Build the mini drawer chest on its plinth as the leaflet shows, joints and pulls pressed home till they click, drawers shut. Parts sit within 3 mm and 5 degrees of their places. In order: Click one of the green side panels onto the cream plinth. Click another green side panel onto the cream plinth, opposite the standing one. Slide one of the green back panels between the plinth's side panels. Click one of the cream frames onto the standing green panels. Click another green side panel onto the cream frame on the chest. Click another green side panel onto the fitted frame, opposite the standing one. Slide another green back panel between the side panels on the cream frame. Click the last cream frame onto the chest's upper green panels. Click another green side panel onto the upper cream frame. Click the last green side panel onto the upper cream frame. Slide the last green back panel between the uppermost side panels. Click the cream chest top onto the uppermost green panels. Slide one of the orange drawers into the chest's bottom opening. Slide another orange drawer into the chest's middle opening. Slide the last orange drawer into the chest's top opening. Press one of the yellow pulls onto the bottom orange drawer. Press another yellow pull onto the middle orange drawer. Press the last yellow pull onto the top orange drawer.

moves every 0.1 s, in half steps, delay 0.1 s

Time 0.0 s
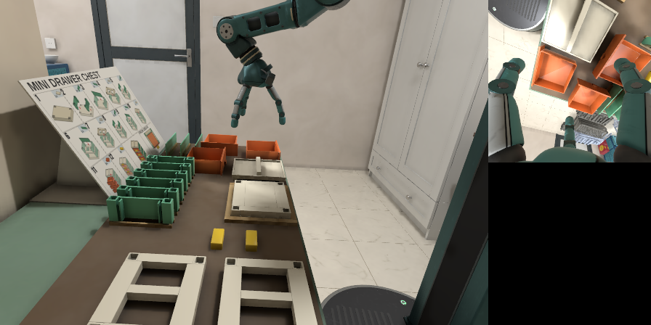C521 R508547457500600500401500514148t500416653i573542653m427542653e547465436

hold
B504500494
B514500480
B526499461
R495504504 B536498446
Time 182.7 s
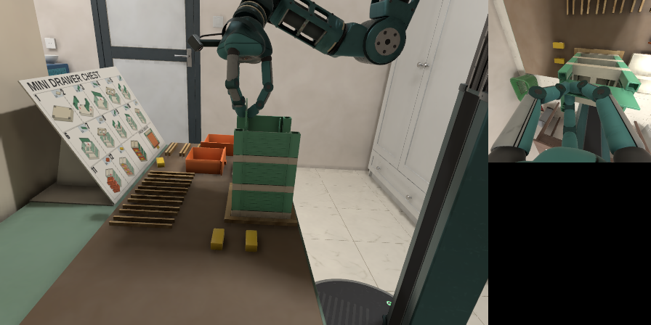C521 R501526383503596471551524583000t500494651i506503651m491505652e571493420

hold
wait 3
R500518500
R499536502
R500544500
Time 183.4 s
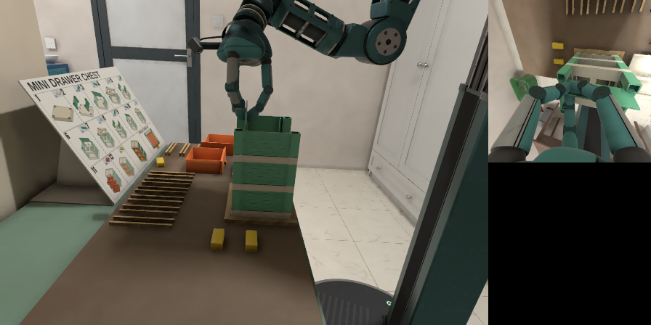C521 R501527383503596471551524583000t500494651i506503651m491505652e571494420

R500538500
R500524500
hold
hold
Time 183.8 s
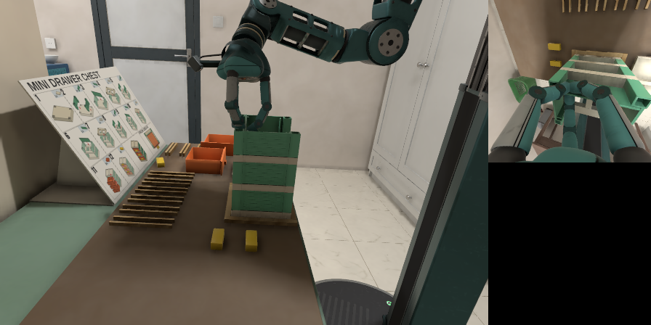C521 R501535383503596471551524583000t500494651i506503651m491505652e573494420

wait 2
Rt500501500i491495494m516491489
Rt500501500i499500500m493504500
Rt500501500
Rm493504499
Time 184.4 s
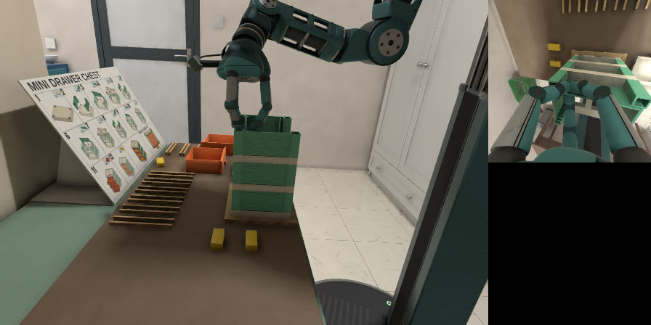C521 R501535383503596471551524583002t500493652i506504651m489506652e573494420

Rm492505500
Ri498499499m496502501
hold
hold
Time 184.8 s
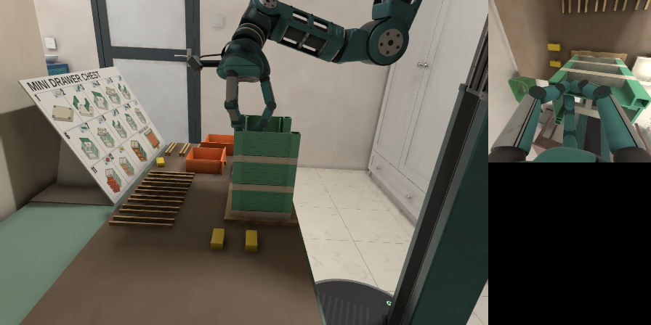C521 R500535383503596471551524583008t500493652i507504652m481511652e573494420

Rm501499500
hold
hold
R497500501
R495498501
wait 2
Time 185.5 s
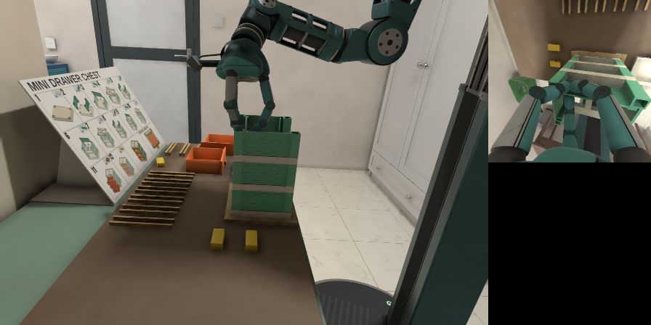C521 R500535384503596471551524583008t500493653i507504652m481511653e572494420

hold
hold
hold
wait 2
R500474500
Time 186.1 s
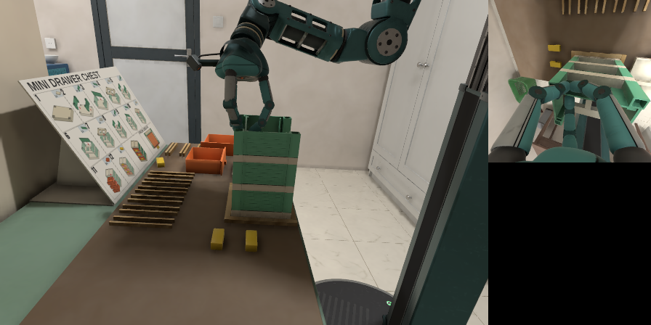C521 R500535384503596471551524583008t500493653i507504652m481511653e572494420

R503448506500504500500
R511438536503514499500
R521444572506524497500
R528460599510536494500
